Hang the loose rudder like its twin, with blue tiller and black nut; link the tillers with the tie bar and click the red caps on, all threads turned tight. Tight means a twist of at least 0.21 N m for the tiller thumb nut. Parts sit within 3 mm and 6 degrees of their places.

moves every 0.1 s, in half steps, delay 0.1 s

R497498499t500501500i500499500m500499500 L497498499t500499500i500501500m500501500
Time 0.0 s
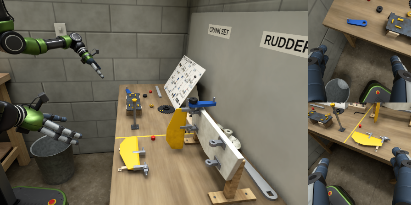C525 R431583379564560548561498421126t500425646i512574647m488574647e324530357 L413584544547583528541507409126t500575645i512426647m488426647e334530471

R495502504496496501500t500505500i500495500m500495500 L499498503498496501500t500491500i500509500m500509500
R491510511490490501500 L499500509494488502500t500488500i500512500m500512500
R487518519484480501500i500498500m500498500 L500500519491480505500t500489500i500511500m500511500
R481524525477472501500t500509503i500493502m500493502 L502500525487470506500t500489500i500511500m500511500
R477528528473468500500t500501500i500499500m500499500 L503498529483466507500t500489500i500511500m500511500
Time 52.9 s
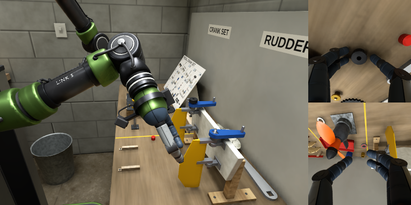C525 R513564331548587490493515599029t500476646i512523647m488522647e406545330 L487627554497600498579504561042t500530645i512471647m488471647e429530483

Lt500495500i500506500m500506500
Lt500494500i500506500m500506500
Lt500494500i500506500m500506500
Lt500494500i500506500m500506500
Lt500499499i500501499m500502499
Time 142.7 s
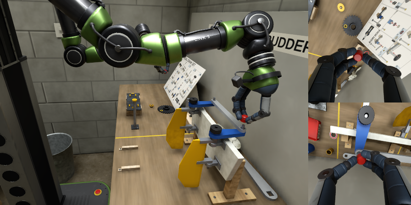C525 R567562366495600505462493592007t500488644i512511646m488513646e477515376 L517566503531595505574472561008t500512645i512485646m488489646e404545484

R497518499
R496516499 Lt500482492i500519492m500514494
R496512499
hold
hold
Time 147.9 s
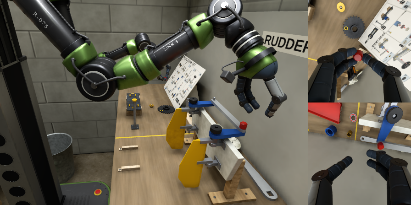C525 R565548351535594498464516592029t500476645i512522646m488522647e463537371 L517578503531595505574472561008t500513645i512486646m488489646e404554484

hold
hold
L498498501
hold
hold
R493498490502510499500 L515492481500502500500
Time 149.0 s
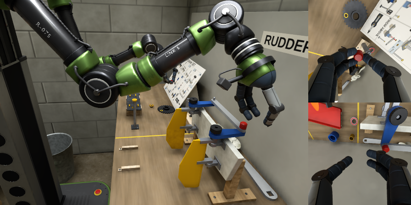C525 R564550348534594496475513596029t500476645i512522646m488522647e465541371 L525578493531595501577474559008t500513645i512486646m488490645e413558483

L577456392499512509500
L575454392500510513500
L572452391503512516500
L570448392504512518500
L567448388506514519500
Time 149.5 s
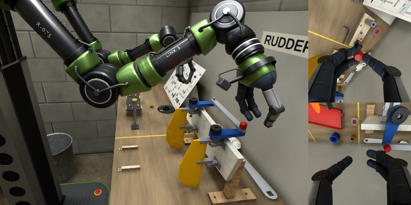C525 R564550346534594495479513597029t500476645i512522646m488522647e465541370 L544568468521598499584483551008t500513645i512486646m488490645e436550475

L565446387509516520500
L560448384509520522500
R496496501 L555450382510522524500
L549460375508526525500
L539472372506530525500
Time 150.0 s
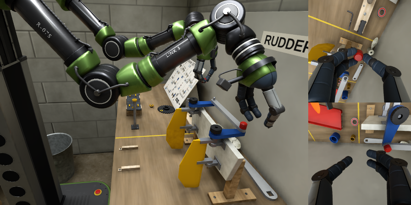C525 R564550346534594495479512597029t500476645i512522646m488522647e465541370 L558558443504600503592495539008t500513645i512486646m488490645e458531462

L525490373501532523500
L510506379498532520500
L497516398494526514500
L490518421493520511500
L490514455494512506500
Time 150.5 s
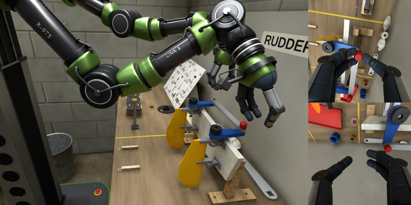C525 R564550346534594495479512597029t500476645i512522646m488522647e465541370 L563557418489599505598510518008t500513645i512486646m488490645e471505448

hold
hold
L495498504497500499500
Lt500481491
hold
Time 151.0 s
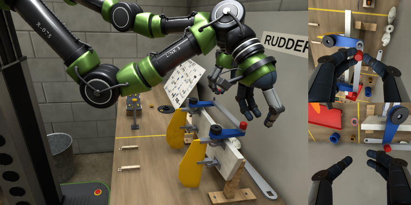C525 R564550346534594495479512597029t500476645i512522646m488522647e465541370 L562559413488599502598512514008t500513645i512486646m488490645e473499446

hold
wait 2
L493498504
R497498503 L492496507
hold
hold
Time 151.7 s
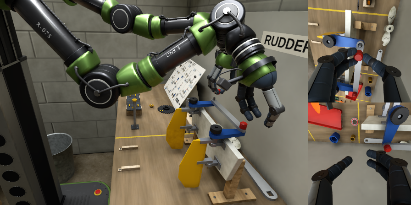C525 R564550346534594495479512597029t500476645i512522646m488522647e465541370 L562559413488599502598512514008t500513645i512486646m488490645e472501446

hold
hold
L495508510500500494500t500478489i500522489m500516492
L491516518501500489500t500471484i500527486m500521489
L489524518503500489500t500470483i500528485m500522489
L492522513
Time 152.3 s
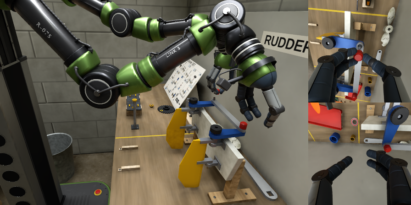C525 R564550346534594495479512597029t500476645i512522646m488522647e465541370 L562559414489599502598510514008t500513645i512486646m488490645e470506447

L494522506
L497520503499502498500
L496518501
L497516503
hold
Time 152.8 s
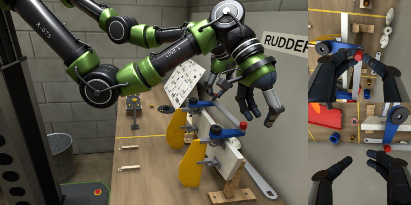C525 R564550346534594495479512597029t500476645i512522646m488522647e465541370 L561565416494600503599506513007t500512645i512486646m488490645e468511448

hold
hold
L494510502
L494522502
L494532502
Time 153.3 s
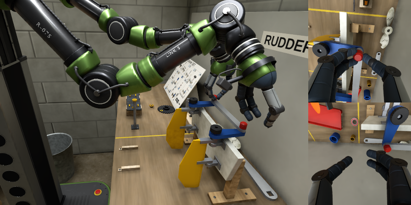C525 R564550346534594495479512597029t500476645i512522646m488522647e465541370 L561567416494600503599506513007t500512645i512486646m488490645e468511448

L495540504
R501500502 L495540504t500469481i500526488m500522489
hold
hold
hold
